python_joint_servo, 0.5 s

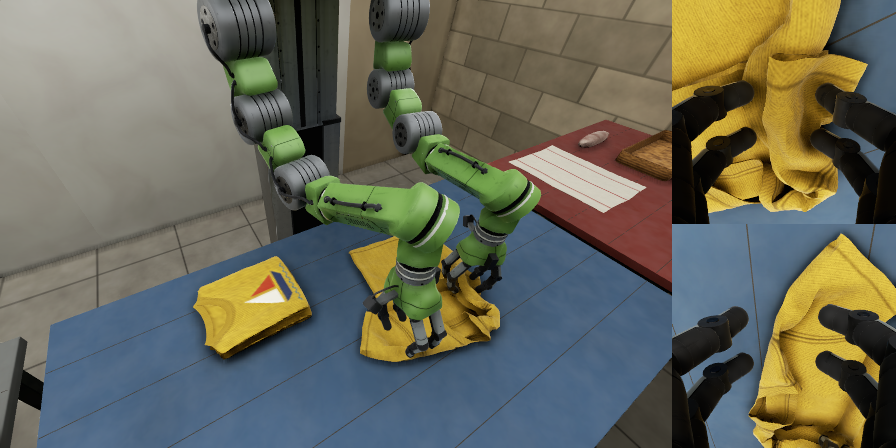R joints -9 17 28 71 126 137 -43, 596 -125 100, 14 0 -99, -99 1 -14, 46, tips 18 -31 147, 18 31 147, -18 31 147, -18 -31 146. L joints -11 3 55 42 44 -125 -63, 550 108 43, 0 0 -100, 47 89 0, 40, tips 18 28 146, 18 -28 146, -18 -28 146, -18 28 147. Torso joints 717. Base. Camera 762 -388 612, -63 40 -67, 51 86 2
right.servo_j([-0.152, 0.301, 0.484, 1.235, 2.207, 2.399, -0.757])
right.gripper.move(0.046)
right.move_thumb(0.018, -0.031, 0.147)
right.move_index(0.018, 0.031, 0.147)
right.move_middle(-0.018, 0.031, 0.147)
right.move_ring(-0.018, -0.031, 0.146)
left.servo_j([-0.187, 0.055, 0.961, 0.731, 0.764, -2.173, -1.107])
left.gripper.move(0.040)
left.move_thumb(0.018, 0.028, 0.146)
left.move_index(0.018, -0.028, 0.146)
left.move_middle(-0.018, -0.028, 0.146)
left.move_ring(-0.018, 0.028, 0.147)
torso.move(0.717)
base.move(0.000, 0.000, 0.000)

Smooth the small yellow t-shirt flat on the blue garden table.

right.servo_j([-0.212, 0.150, 0.620, 1.323, 2.015, 2.641, -0.889])
right.gripper.move(0.048)
right.move_thumb(0.018, -0.032, 0.147)
right.move_ring(-0.018, -0.032, 0.146)
left.servo_j([-0.181, 0.004, 1.100, 0.779, 0.917, -2.412, -1.094])
left.gripper.move(0.045)
left.move_thumb(0.018, 0.031, 0.146)
left.move_index(0.018, -0.031, 0.146)
left.move_middle(-0.018, -0.031, 0.146)
left.move_ring(-0.018, 0.031, 0.147)
torso.move(0.719)
